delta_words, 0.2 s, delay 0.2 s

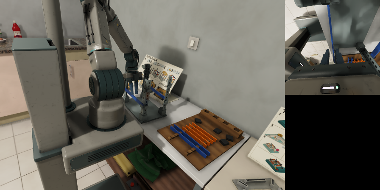R 0 449 874, 18 94 -29, 85 1 53, 20. Base. Camera 604, 5 47 88, 99 -11 0

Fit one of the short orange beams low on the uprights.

R right 60 up 57 near 12 tipaway 0
